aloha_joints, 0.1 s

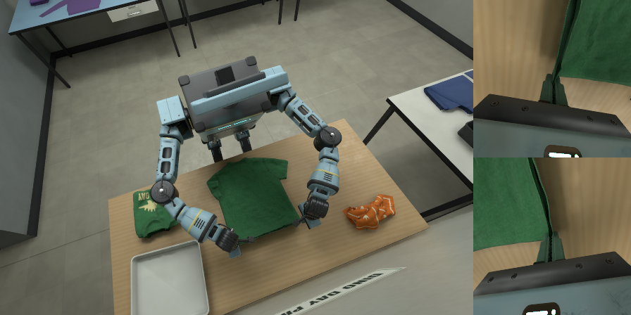R joints 112 25 -95 67 -88 78 -48, 621 -168 55, -1 8 -100, 100 0 -1, 3. L joints 108 26 -87 67 -95 83 -49, 621 178 52, -1 -6 -100, -100 0 1, 2. Torso joints 395. Base. Camera 776 -132 1131, -48 10 -87, 32 94 -7
[1.876, 0.450, -1.523, 1.166, -1.651, 1.449, -0.858, 0.02, 1.950, 0.440, -1.652, 1.171, -1.543, 1.368, -0.846, 0.03, 0.395, 0.000, 0.000, 0.000]

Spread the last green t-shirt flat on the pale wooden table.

[1.866, 0.364, -1.521, 0.976, -1.622, 1.471, -0.963, 0.00, 1.928, 0.358, -1.645, 0.988, -1.510, 1.401, -0.949, 0.04, 0.395, 0.000, 0.000, 0.000]
